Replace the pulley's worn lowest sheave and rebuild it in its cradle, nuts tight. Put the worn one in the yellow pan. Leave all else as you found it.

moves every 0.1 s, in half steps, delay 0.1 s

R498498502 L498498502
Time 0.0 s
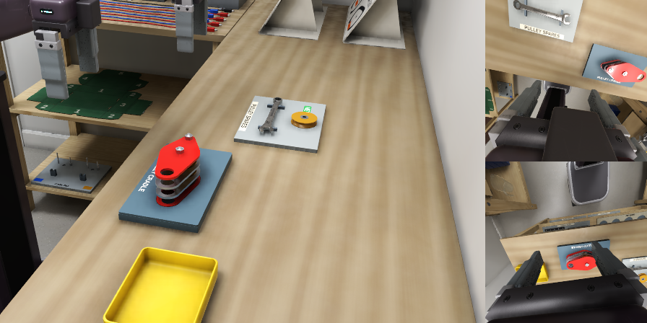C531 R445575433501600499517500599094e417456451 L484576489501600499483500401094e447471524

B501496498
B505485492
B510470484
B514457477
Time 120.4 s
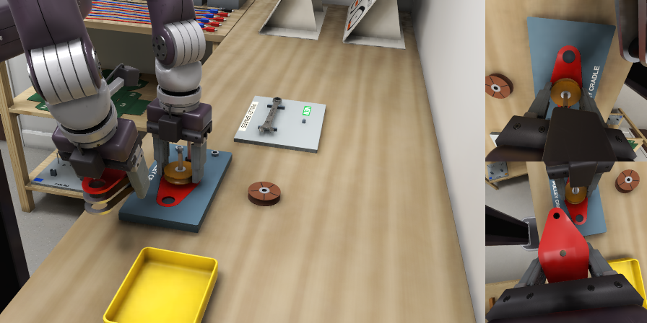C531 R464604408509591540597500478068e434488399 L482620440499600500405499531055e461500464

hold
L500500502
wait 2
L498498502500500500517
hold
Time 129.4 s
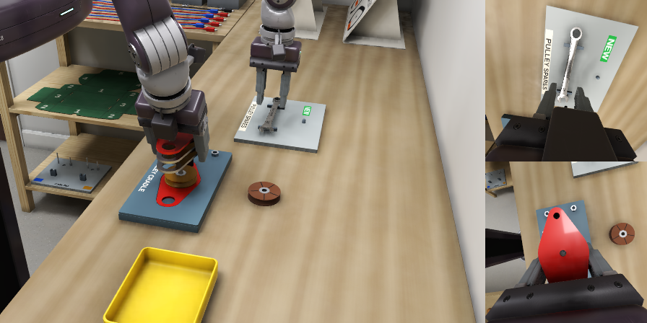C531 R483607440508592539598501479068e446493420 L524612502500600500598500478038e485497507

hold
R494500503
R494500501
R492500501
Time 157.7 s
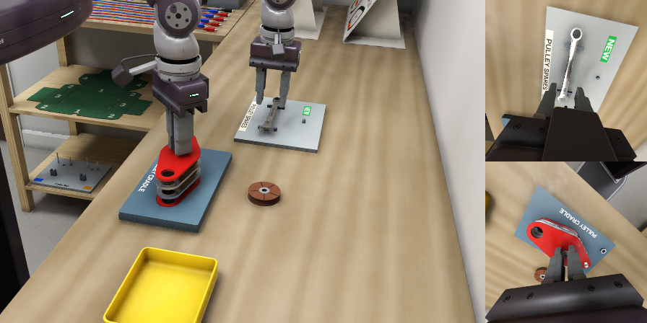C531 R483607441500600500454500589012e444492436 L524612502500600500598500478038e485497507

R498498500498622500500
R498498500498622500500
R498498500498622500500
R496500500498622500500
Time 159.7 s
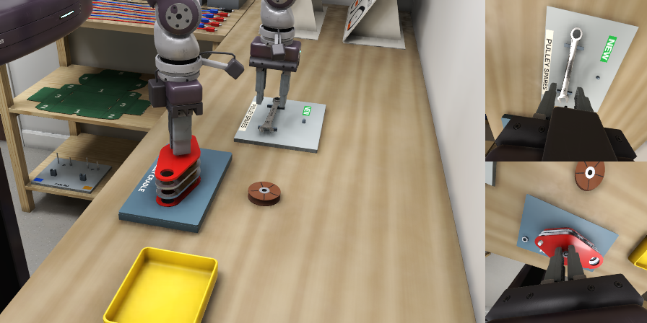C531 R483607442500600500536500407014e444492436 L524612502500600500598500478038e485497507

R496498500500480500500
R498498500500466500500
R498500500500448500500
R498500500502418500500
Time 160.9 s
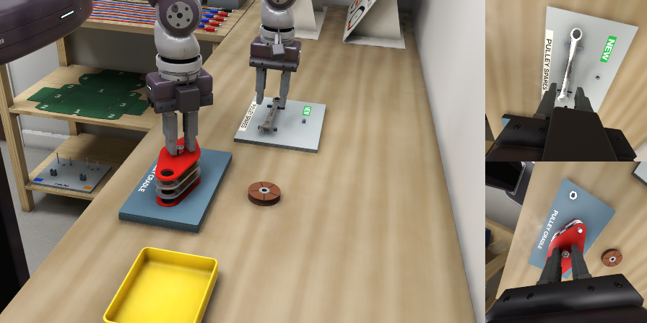C531 R483607442500600500584500554022e445491436 L524612502500600500598500478038e485497507

R496498500500380500500
R498498500502376500500
R498498500502378500500
R498498500500380500500
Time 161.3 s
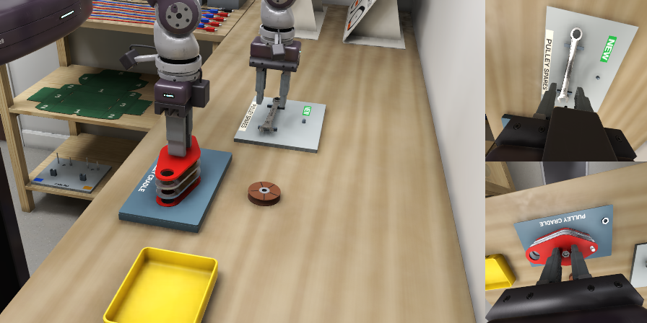C531 R483607442500600500510500600022e445491436 L524612502500600500598500478038e485497507

R498498500500378500500
R498500500502380500500
R498500498502378500500
R498498498502378498500
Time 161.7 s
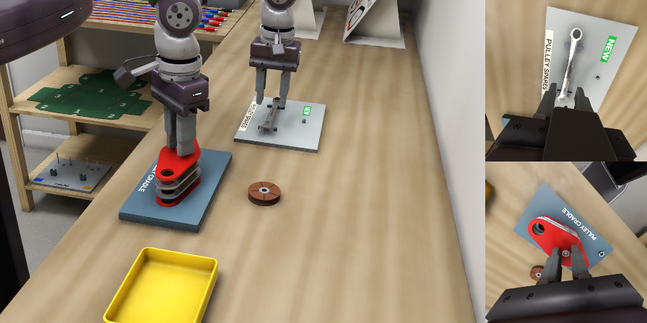C531 R483607442500600500429500570022e445491436 L524612502500600500598500478038e485497507

R498498500502380498500
R496498500500378500500
R498498500500378500500
R498498500502378500500
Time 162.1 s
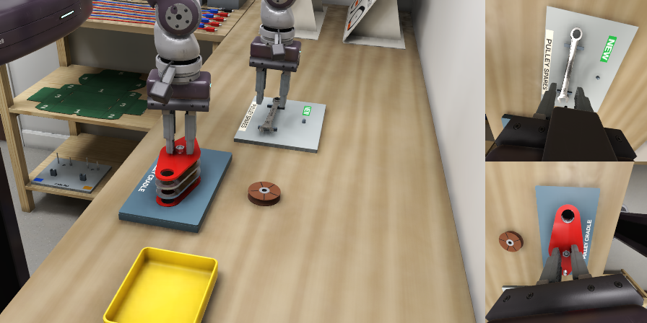C531 R483607442500600500401500489022e445491436 L524612502500600500598500478038e485497507

R498498500502386498500
R496498498500428498500
R496498498500472500500
hold
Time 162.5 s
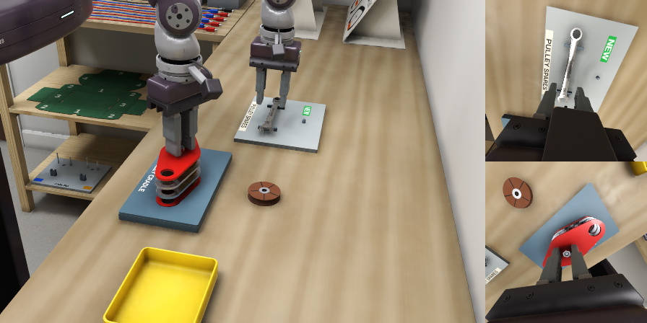C531 R483607442500600500435500424022e445491436 L524612502500600500598500478038e485497507

hold
R498500500500508500478
R498498500500516500500
R498498500500534498500
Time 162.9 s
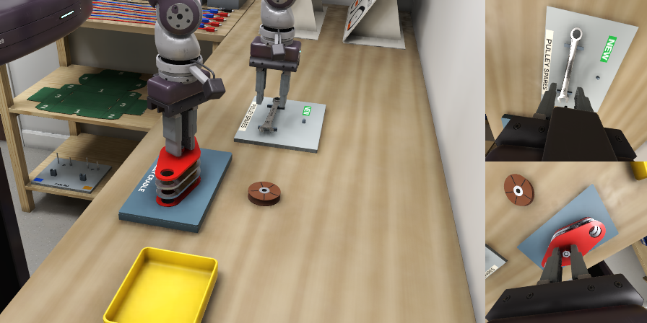C531 R483607442499600500436500423012e445491436 L524612502500600500598500478038e485497507

R498498500500558498500
R498498500498586500500
R498498500498608500500
R498498500498620500500
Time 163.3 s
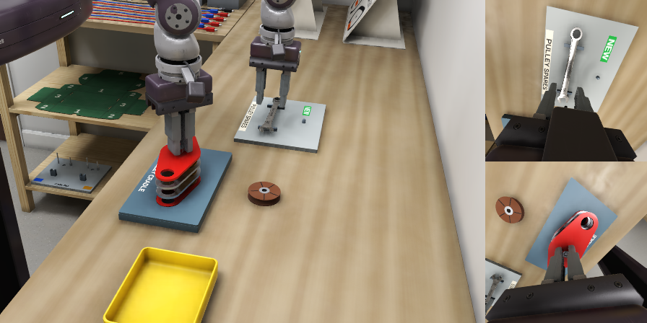C531 R483607442500600500410500456012e445491436 L524612502500600500598500478038e485497507

R498498500500624500500
R498498500498622500500
R500498500498622500500
R500498500498622500500
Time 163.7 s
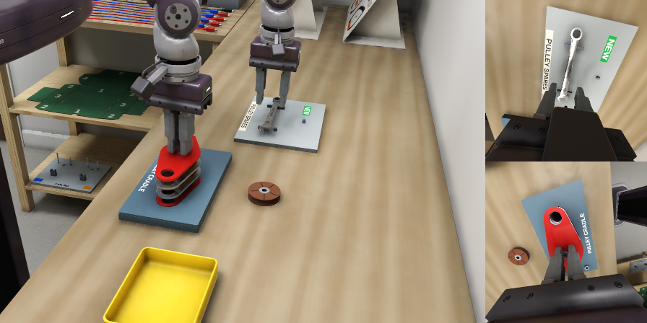C531 R483607442500600500409500542012e445491436 L524612502500600500598500478038e485497507

R498498500498622500500
R498498500498622500500
R498498500498620500500
R498498500498620500500
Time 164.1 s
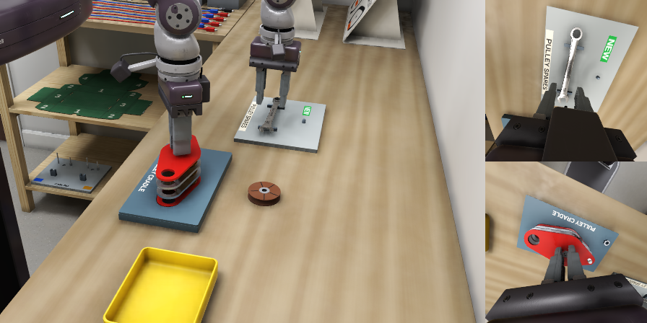C531 R483607442500600500477500597012e445491436 L524612502500600500598500478038e485497507

R498498500498622500500
R498500500498620500500
R498500498498624500500
R498500500498622500500
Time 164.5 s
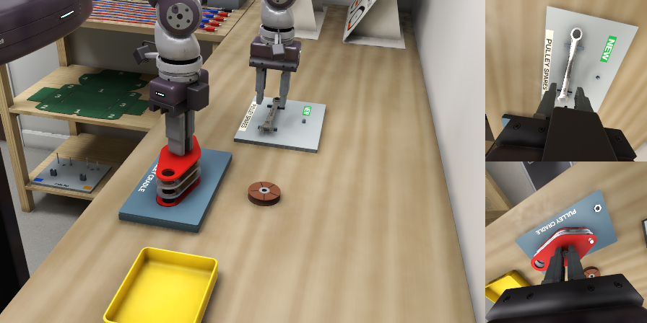C531 R483607442500600500561500579012e446491436 L524612502500600500598500478038e485497507

R498500500498620500500
R498500500498622500500
R498500498498624502500
R498500500498622502500
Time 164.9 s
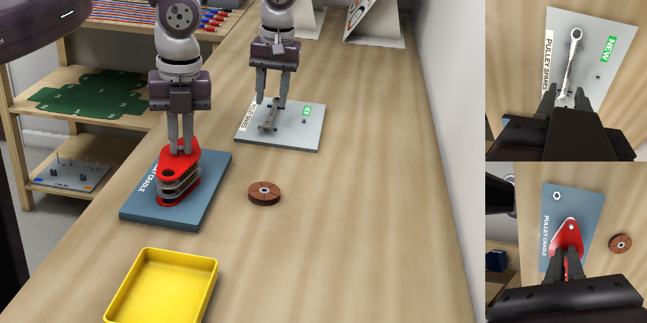C531 R483607442500600500600500502012e446491436 L524612502500600500598500478038e485497507

R498500500498620500500
R498500500498622500500
R498500500500612500500
R498500500500570500500
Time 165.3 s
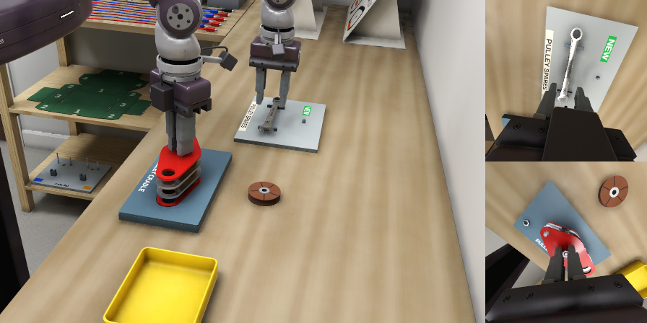C531 R483607442500600500563500422012e446491436 L524612502500600500598500478038e485497507

hold
R498500500500504502500
hold
hold
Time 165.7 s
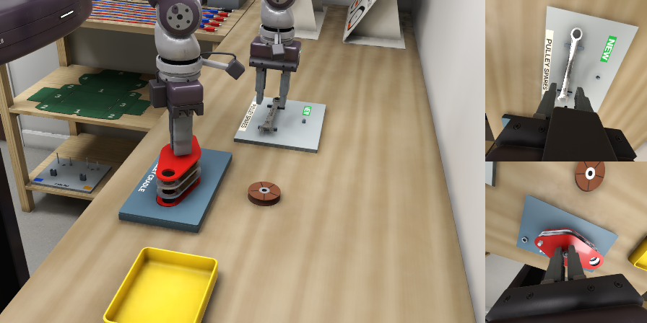C531 R483607442500600500536500407012e446491436 L524612502500600500598500478038e485497507

R498500500500498500510
R498500500500494500500
R498498500500488500500
R496498500500480500500
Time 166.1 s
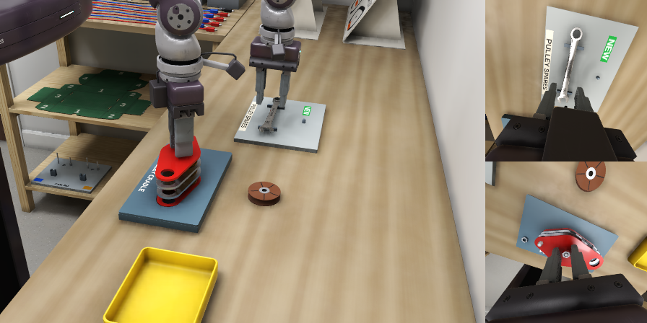C531 R483607442500600500537500407022e446491436 L524612502500600500598500478038e485497507

R496498500502466500500
R496498498502448500500
R498498498500418500500
R498498500500394500500
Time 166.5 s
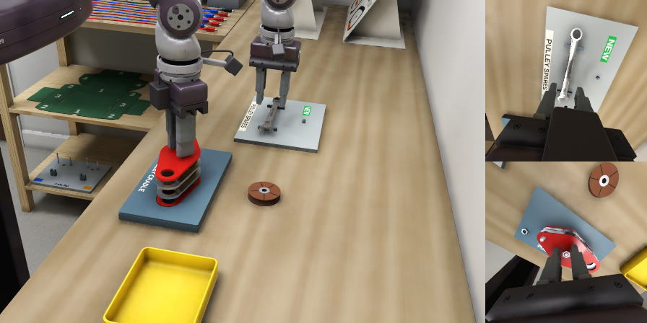C531 R483607442499600500559501419022e446491436 L524612502500600500598500478038e485497507

R498498500502382500500
R498498500502378500500
R498498498502380500500e494506499 Le502502500
R498498498502380500500
